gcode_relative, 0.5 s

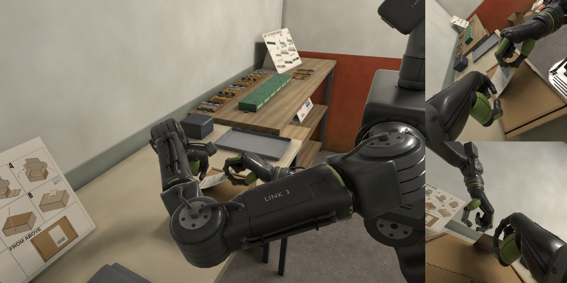R 430 26 133, 85 18 -49, 50 -6 86, 0, tips 18 38 106, 20 49 108, 7 45 63, -10 43 56, -22 42 51. L 485 90 125, 0 0 -100, -4 100 0, 5, tips 17 -33 106, 18 -61 108, 6 -44 74, -10 -40 66, -21 -39 60. Base. Camera 82 745 638, 42 -79 -44, -88 -47 -2

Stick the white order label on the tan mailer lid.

T1 G91 G1 X-16.1 Y-1.3 Z-22.5 A0.0 B0.0 C0.0 S0.2
